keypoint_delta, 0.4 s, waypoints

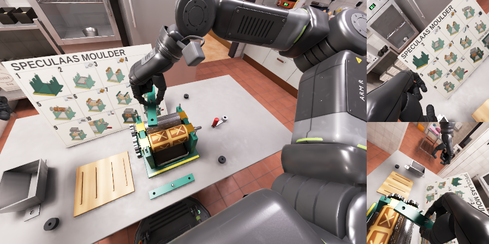R -78 253 260, 0 100 1, -99 0 -17, 9, tips 16 30 124, 16 63 126, 7 45 63, -10 42 56, -22 42 51. L -391 253 154, 0 100 0, 22 0 -97, 17, tips 17 -24 106, 17 -69 107, 6 -44 74, -10 -40 66, -21 -40 59. Base. Camera 1266, 5 80 60, 100 -6 0

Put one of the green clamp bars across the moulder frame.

R469510441492500501512500495t501516495i502483494m500500500r500499501l501500500 L501500500499500496497500504t500500500i500500500m500500500r500500500l499500499 B500500500
